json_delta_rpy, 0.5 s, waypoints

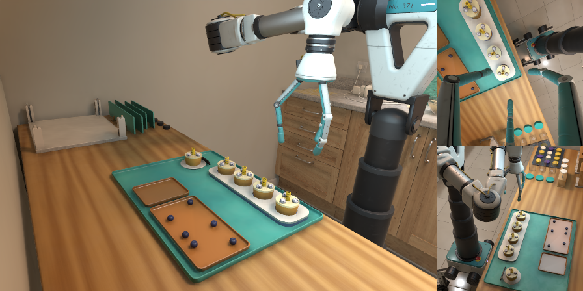R 359 -30 192, 1 0 -100, -58 81 0, 95, tips 0 -54 200, 46 27 200, -46 27 200. Base. Camera 901 371 414, -55 -76 -35, -82 57 4

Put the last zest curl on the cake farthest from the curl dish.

{"arm": {"position": {"x": -5.4, "y": -0.6, "z": 10.1}, "rotation": {"roll": -0.1, "pitch": 0.4, "yaw": 0.1}, "grip": 0.57, "thumb": {"thumb_x": 0.0, "thumb_y": -2.2, "thumb_z": 0.0}, "index": {"index_x": 2.6, "index_y": 1.4, "index_z": -0.1}, "middle": {"middle_x": -2.6, "middle_y": 1.4, "middle_z": -0.1}}, "base": {"forward": 0.0, "left": -0.1, "turn_left": 0.0}}
